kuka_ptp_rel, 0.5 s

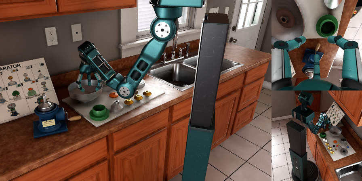R joints -1 23 116 -37 -112 -140, 494 -50 178, 0 1 -100, -49 87 1, 68, tips 0 -42 152, 36 21 152, -37 21 152. Torso joints 804. Base. Camera -73 959 752, 26 -85 -46, -96 -29 1

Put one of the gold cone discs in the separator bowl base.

PTP_REL {A1 15.47, A2 -14.81, A3 9.37, A4 0.39, A5 3.42, A6 5.03}
